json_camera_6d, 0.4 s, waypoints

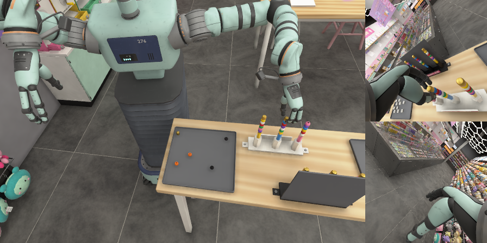R -291 -44 505, 9 62 78, -3 79 -62, 81, tips 13 -10 103, 18 89 104, 3 90 105. L 339 -16 746, 9 61 79, -33 -73 60, 18, tips 13 -24 105, 21 -55 106, 5 -55 105. Base. Camera 1592, -9 -62 -78
{"right": {"position": [-0.291, -0.044, 0.505], "rotation": [0.995, -0.036, -0.089, -0.027, 0.787, -0.617], "gripper": 0.081, "thumb": [0.013, -0.010, 0.103], "index": [0.018, 0.089, 0.104], "middle": [0.003, 0.090, 0.105]}, "left": {"position": [0.339, -0.016, 0.746], "rotation": [-0.938, 0.317, -0.139, -0.335, -0.728, 0.599], "gripper": 0.018, "thumb": [0.013, -0.024, 0.105], "index": [0.021, -0.055, 0.106], "middle": [0.005, -0.055, 0.105]}, "base": [0.000, 0.000, 0.000]}

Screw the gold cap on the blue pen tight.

{"right": {"position": [-0.291, -0.045, 0.506], "rotation": [0.996, -0.034, -0.087, -0.027, 0.786, -0.617], "gripper": 0.081, "thumb": [0.013, -0.010, 0.103], "index": [0.018, 0.089, 0.104], "middle": [0.003, 0.090, 0.105]}, "left": {"position": [0.338, -0.014, 0.745], "rotation": [-0.359, 0.752, -0.553, -0.930, -0.234, 0.284], "gripper": 0.015, "thumb": [0.013, -0.027, 0.105], "index": [0.020, -0.052, 0.106], "middle": [0.005, -0.053, 0.105]}, "base": [0.000, 0.000, 0.001]}
